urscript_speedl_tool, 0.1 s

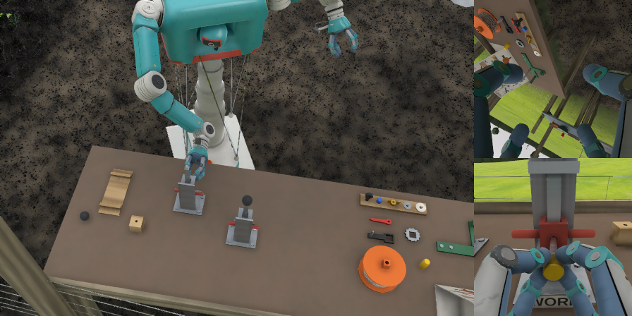R -85 1550 962, -15 1 -99, -69 71 11, 11, tips 0 -11 121, 12 0 122, 0 13 121, -12 0 122. L 486 1265 1375, 37 70 -61, -35 71 61, 74, tips 0 44 123, 43 0 123, 0 -43 123, -43 0 123. Base. Camera 2458, 4 83 56, 100 -5 0

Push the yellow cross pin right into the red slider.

speedl(in_tool([0.003, -0.002, 0.027, 0.00, 0.00, 0.00]), a=5) # right
rq_move(255) # right
set_thumb([0.000, 0.000, 0.000]) # right
set_index([0.000, 0.000, 0.000]) # right
set_middle([0.000, 0.000, 0.000]) # right
set_ring([0.000, 0.000, 0.000]) # right
speedl(in_tool([0.000, 0.000, 0.000, 0.00, 0.00, 0.00]), a=5) # left
rq_move(105) # left
set_thumb([0.000, 0.000, 0.000]) # left
set_index([0.000, 0.000, 0.000]) # left
set_middle([0.000, 0.000, 0.000]) # left
set_ring([0.000, 0.000, 0.000]) # left
set_base([0.000, 0.000, 0.00])
